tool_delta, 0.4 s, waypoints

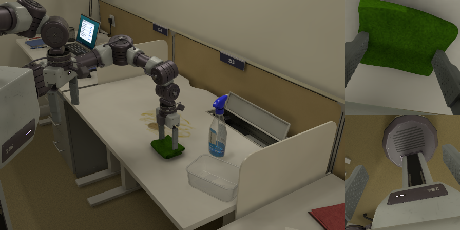R -305 486 961, 0 100 0, -22 0 -98, 104. L -11 800 1289, 2 100 -3, 55 -3 -84, 88. Camera 842, 0 46 89, 100 -1 0

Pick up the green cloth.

R500500500500500500500 L501495518502500501501
